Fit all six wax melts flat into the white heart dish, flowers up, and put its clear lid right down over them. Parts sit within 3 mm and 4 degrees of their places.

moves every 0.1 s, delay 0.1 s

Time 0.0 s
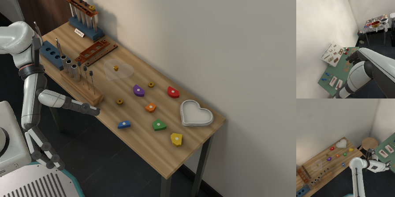C551 R448678362580550465449524417136t521485675i530648677m506649678r482650673l460647646e310635404

hold
B503497500
B509488500
B518475500
B526465499
B532458499
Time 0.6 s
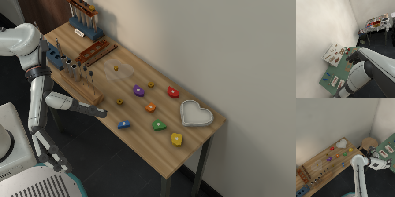C551 R456678359580549465449524417136t521484675i530648677m506649678r482650673l460647646e316635401

B534454499
B534455499
B531459499
B525466500
B517477500
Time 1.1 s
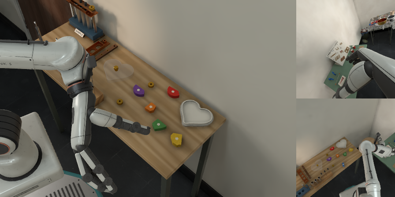C551 R484678346579550465449524417136t521484675i530648677m506649678r482650673l460647646e343635389

B508489500
hold
hold
hold
hold
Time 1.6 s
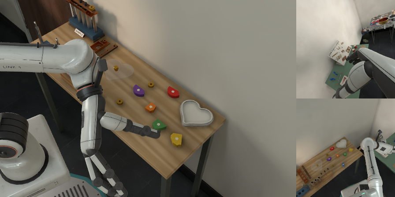C551 R488678344579550465449524417136t521484675i530648677m506649678r482650673l460647646e350635386

hold
Ri499500500m500496500
Ri497500500m500472496r500482502l500495503
Ri494500500m501433475r500445491l503462510
Ri493500499m502422441r502414454l509421491
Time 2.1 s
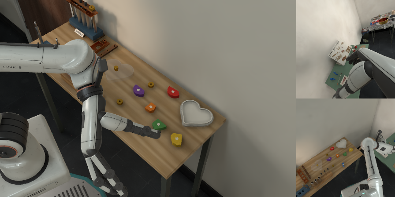C551 R488678344579550465449524417134t521485675i528648677m506631676r482639674l460644648e350635386

Rm503446436r504428429l510415450
Rm502480455r502467437l506449434
Rr501494469l501488450
Rm500499494r501500492l500501483
Rt500501500i499501500r501500494l501502493
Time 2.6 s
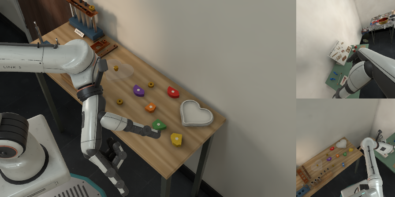C551 R488678344579550465449524417097t521484675i522643678m509562607r485557600l469554589e350635385

R508500501t500506501i499495500
R520500503t500511501i500490500
R533500506500499501500t500515501i500488500l500500499
R540501510t500513501i500489500
R543502520500496501500t500512500i500488500
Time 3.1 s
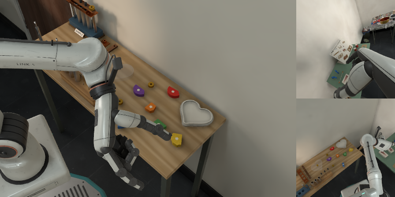C551 R496678345579550465449523417081t522496677i521633678m508562605r486557594l470556585e358632386

R541503532500492502500t500512500i500488500
R527504545500488503500t500511500i500489500
R509505555499486504500t500511500i500488500
R497505559498485504500t500510500i500489500
R493506559497485504500t500509500i500495500
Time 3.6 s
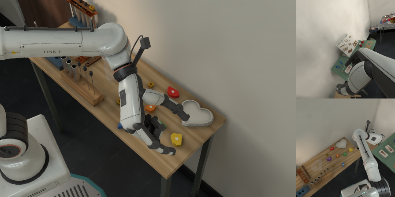C551 R512681369581555478463519409051t522515677i521613678m508562605r486557594l470555585e373629386

R491508559497485503500t500499500i500498500
R491508559497485501500t500507499i501490499m500500498r500500498l500500498
R491509559497485501500t500501500i500498500m500500501r500500499l501500500
R491510560497485500500t500505500m500500501
R490511560496486500500r500500501l500500501
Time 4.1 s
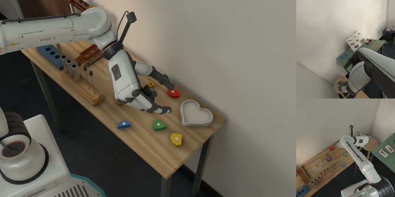C551 R508685402582557495486511402039t522523677i522605678m508562605r486557593l470555584e374629382

R490511559496486500500
R489512559496486500500
R489512558497487500500
R488512558497488501500t499501500
R488511556496489504500
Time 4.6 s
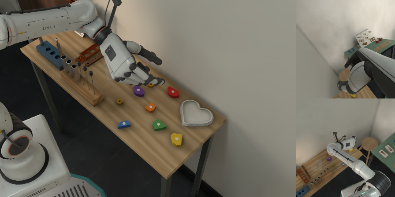C551 R503692435582557509509503400039t522524677i522607678m508562606r486557594l469555585e381628385

R489510552496492507500
R490509547497496509500
R491507540497498510500
R492506534498499511500
R494504526499499509500
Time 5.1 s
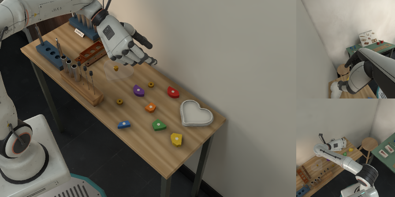C551 R498697459573567511516498401038t521525677i522607678m508562606r486557594l469555585e391629400

R495503519499499507500
R497501511499500504500
hold
hold
R499499498501499500500
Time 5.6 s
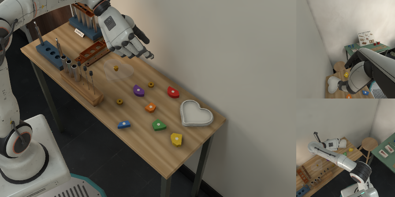C551 R495699468565575508516497401038t521525677i522607678m508562606r486557594l469555585e395631408

hold
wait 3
R500499498
R500498497
hold
hold
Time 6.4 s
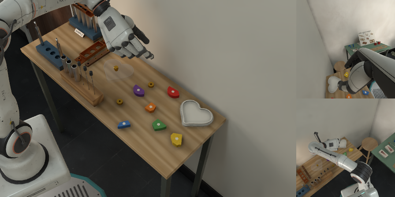C551 R495699468565575509517498401038t521525677i522607678m508562606r486557594l469555585e395630407

hold
R499500499
R499503499e500503501
R500507499e500508501
R500512499e500513500
R500515498e500517500
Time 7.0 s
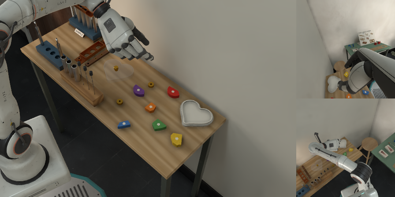C551 R495701468565575509517498401038t521525677i522607678m508562606r486557594l469555585e395632407

R500519498e500520500
R500524499e501521501
R500525499e501521502
R499521499e500520501
R499518498e500520500
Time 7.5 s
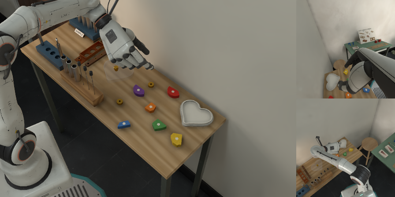C551 R495714468565575509517498401038t521525677i522607678m508562606r486557594l469555585e395642407

R500519498e500521500
R500521499e500521500
R500521499e500521501
R499519499e500520500
R500520498e500521500
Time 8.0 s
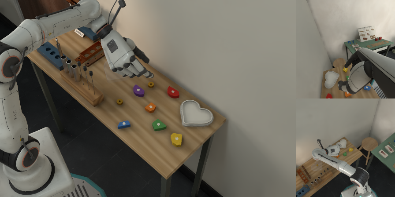C551 R495725468565575509517498401038t521525677i522607678m508562606r486557594l469555585e395653407

R500520499e500521500
R500519499e500521500
R500519499e500521500
R500521498e500521500
R499520499e500521500
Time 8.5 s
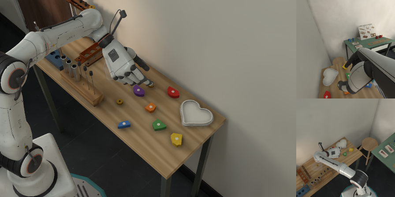C551 R495736468565575509517498401038t521525677i522607678m508562606r486557594l469555585e395665407

R499519499e500521500
R500520499e500521500
R500520498e500521500
R500520499e500521500
R500520499e500521500
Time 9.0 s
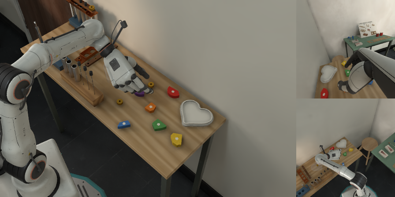C551 R495748468565575509517498401038t521525677i522607678m508562606r486557594l469555585e395677407

R500520499e500521500
R500520499e500521500
R500518499e500521500
R499515499e499520499
R499510499e499516499
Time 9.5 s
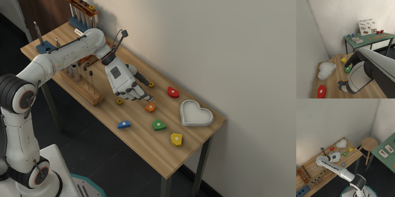C551 R495759468565575509517498401038t521525677i522607678m508562606r486557594l469555585e395688407

R500505499e500508500
hold
hold
hold
hold
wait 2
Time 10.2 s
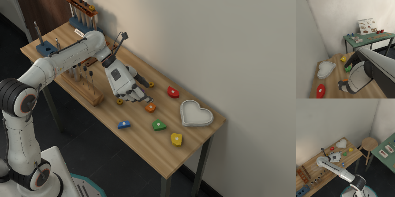C551 R495761468565575509517498401038t521525677i522607678m508562606r486557594l469555585e395692407

hold
R499508498500508500500
R499517498500517499500
R500523499500524500500
R501523499500529501500
R504519501499531501500
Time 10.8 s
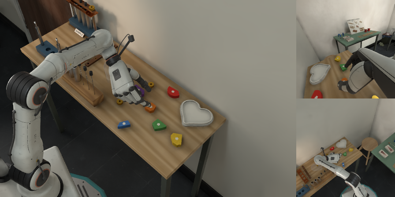C551 R495768467566575492490498401038t521525677i522608678m508562606r486557594l469555585e400696417

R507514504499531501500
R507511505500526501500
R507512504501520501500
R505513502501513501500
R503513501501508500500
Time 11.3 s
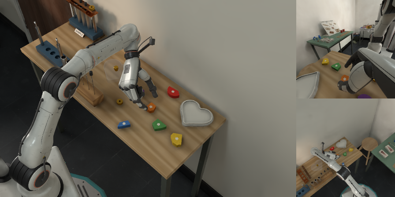C551 R497775468552577463445497417038t521525677i522608678m508562606r486557594l469555585e418713438

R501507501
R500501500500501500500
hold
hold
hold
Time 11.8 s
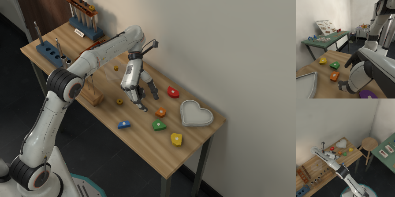C551 R497778468550577460441497420038t521525677i522608678m508562606r486557594l469555585e422717441

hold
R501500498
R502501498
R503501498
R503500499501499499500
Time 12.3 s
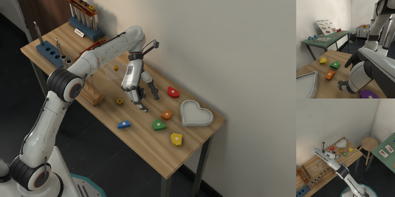C551 R498779468550577460441497420038t521525677i522608678m508562606r486557594l469555585e422717441

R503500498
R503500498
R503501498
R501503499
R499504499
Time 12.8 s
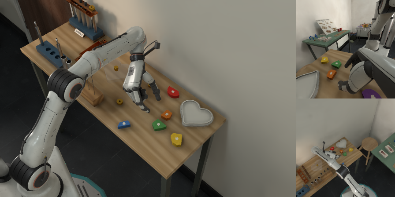C551 R500779468551577461441498419038t521525677i522608678m508562606r486557594l469555585e423717440

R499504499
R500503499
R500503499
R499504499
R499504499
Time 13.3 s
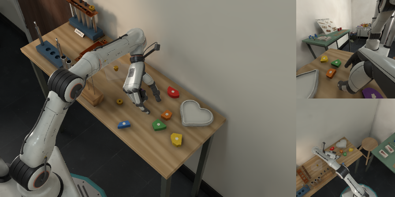C551 R500782468551577461441498419038t521525677i522608678m508562606r486557594l469555585e423717441

R500503499
R500503499
R499503499
R499502499
R500502499
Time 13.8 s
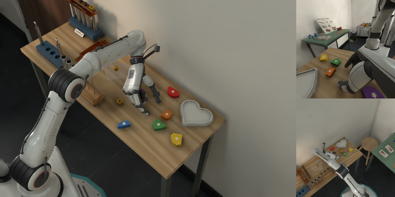C551 R500784468551577461441498419038t521525677i522608678m508562606r486557594l469555585e423718441

R500502499
R500502498
R499502499
R499503499
R500504499
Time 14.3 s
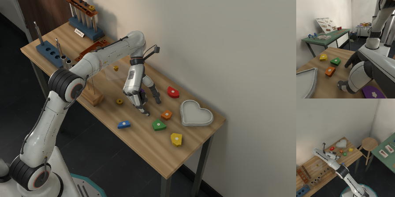C551 R500785468551576461441498419038t522525677i522608678m508562606r486557594l469555585e423718441

R500499499
R500498498
hold
Rt498499500
hold
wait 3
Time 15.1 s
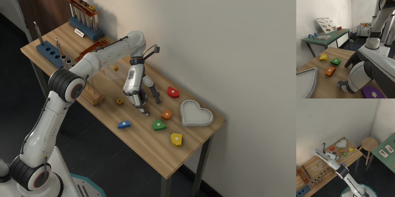C551 R500785468551577461441498419038t521525677i522608678m508562606r486557594l469555585e423718441

hold
R499489499t499498500i500502500
R500478498501498502500t499497500
R505475495504492506500t500498500
R510480490507485511500t501499500
R514486487508477516500t501500500
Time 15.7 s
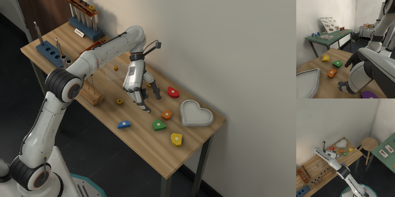C551 R501778467549581468448498414041t520523677i522609678m508562606r486557594l469555585e422715438

R517489485507471519500
R517491485505468518500
R517491485503466516500
R516492486500464514500
R515494487498464513500
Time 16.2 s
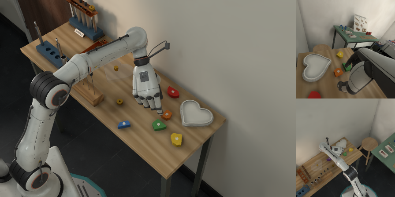C551 R509774462527596499505498400041t521523677i522609678m508562606r486557594l469555585e415702423

R513497490497465511500
R512498492496466508500
R509498494496468506500
R506499497496472505500
R505500499496476504500
